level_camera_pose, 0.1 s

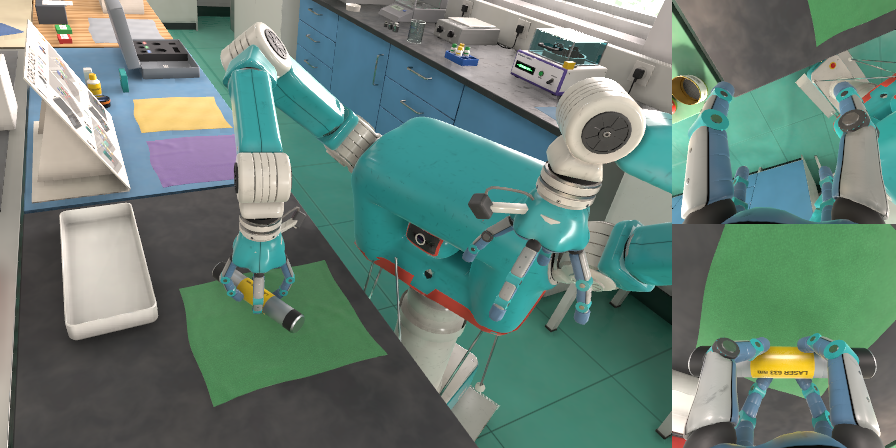R -62 538 562, -1 100 -1, 14 -1 -99, 44, tips 0 -29 122, 28 0 123, 0 28 123, -27 0 123. L 276 363 441, 0 100 0, -75 0 66, 126, tips 0 73 123, 73 0 123, 0 -73 123, -73 0 123. Base. Camera 605, 7 57 82, 99 -12 0
R485635391499600499514499401044t500500500i500500500m500500500r500500500 L569591360500600500425500566126t500500500i500500500m500500500r500500500 B500500500

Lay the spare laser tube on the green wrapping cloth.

R492634395499600500498500400029t500510496i479504492m501480492r519504492
